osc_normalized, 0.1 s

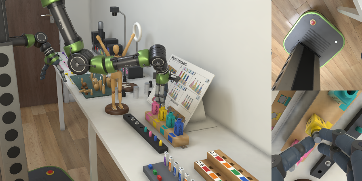R 458 -550 133, -4 -5 -100, -89 -45 6, 4, tips 0 -11 146, 12 12 147, -12 8 146. L 235 160 101, 0 0 -100, 57 -82 0, 126, tips 0 75 145, 12 -74 147, -12 -74 147. Base. Camera -507 -1597 697, 57 74 -34, 79 -61 1

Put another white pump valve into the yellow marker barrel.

[0.000, 0.000, 0.000, 0.000, 0.000, 0.000, 0.97, 0.000, 0.000, 0.000, 0.000, 0.000, 0.000, 0.000, 0.000, 0.000, 0.000, 0.000, 0.000, 0.000, 0.000, 0.000, -1.00, 0.000, 0.000, 0.000, 0.000, 0.000, 0.000, 0.000, 0.000, 0.000, 0.000, 0.000, 0.000]
